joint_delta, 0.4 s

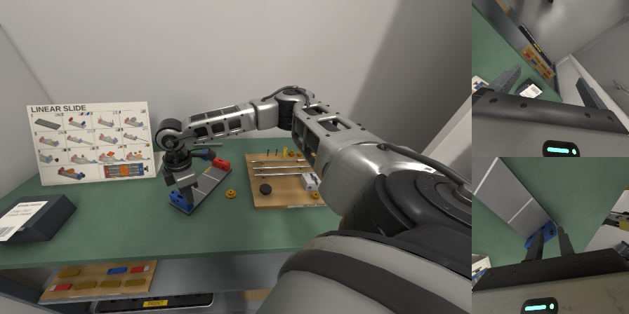R joints 93 43 -100 104 -90 82 161, 438 -170 72, 0 0 -100, -98 18 0, 28. L joints -35 134 51 96 125 -92 38, 420 262 301, 0 0 -100, 0 100 0, 110. Torso joints 441. Base. Head -43 36. Camera 104 -59 450, 59 -55 -59, -68 -73 0

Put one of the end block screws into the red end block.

R519635512504512529476500 B500500500
